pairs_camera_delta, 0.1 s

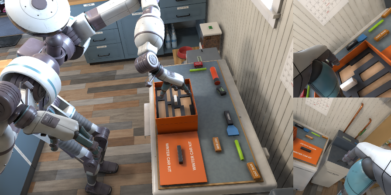R -219 157 748, 13 72 69, 97 4 -23, 119, tips 21 -14 152, 30 130 154, 6 130 155. L 147 -14 1240, 15 62 77, -99 10 10, 85, tips 21 14 152, 22 -129 153, 9 -54 94. Base. Camera 1018, -13 -71 -69

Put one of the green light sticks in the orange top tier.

R: thumb thumb_x=+0 thumb_y=+0 thumb_z=+0 index index_x=+0 index_y=+0 index_z=+0 | L: position x=+4 y=-4 z=-11 rotation rx=-0.4 ry=-0.2 rz=+0.0 grip=-9 thumb thumb_x=+0 thumb_y=-10 thumb_z=+2 index index_x=-1 index_y=+5 index_z=+2 middle middle_x=+0 middle_y=+0 middle_z=-1 | base forward=+0 left=+0 turn_left=+0.0
